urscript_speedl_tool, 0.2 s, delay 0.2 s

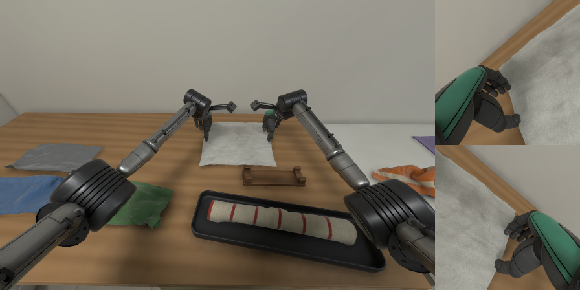R 204 432 572, 0 100 -1, 2 1 100, 50, tips 15 14 124, 21 79 125, 4 79 125, -13 79 122, -27 82 109. L -43 431 574, -1 100 1, -2 1 -100, 49, tips 15 -15 124, 21 -79 125, 4 -79 126, -13 -80 122, -28 -82 110. Base. Head 0 35. Camera 1337, 0 65 76, 100 0 0

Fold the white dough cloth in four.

speedl(in_tool([0.000, 0.002, 0.051, 0.00, 0.00, 0.00]), a=5) # right
rq_move(123) # right
set_thumb([0.000, 0.000, 0.000]) # right
set_index([0.000, 0.000, 0.000]) # right
set_middle([0.000, 0.000, 0.000]) # right
set_ring([0.000, 0.000, 0.000]) # right
set_little([0.000, 0.000, 0.000]) # right
speedl(in_tool([0.003, 0.001, 0.054, 0.00, 0.00, 0.00]), a=5) # left
rq_move(123) # left
set_thumb([0.000, 0.000, 0.000]) # left
set_index([0.000, 0.000, 0.000]) # left
set_middle([0.000, 0.000, 0.000]) # left
set_ring([0.000, 0.000, 0.000]) # left
set_little([0.000, 0.000, 0.000]) # left
set_base([0.000, 0.000, 0.00])
set_head([0.00, 0.00])
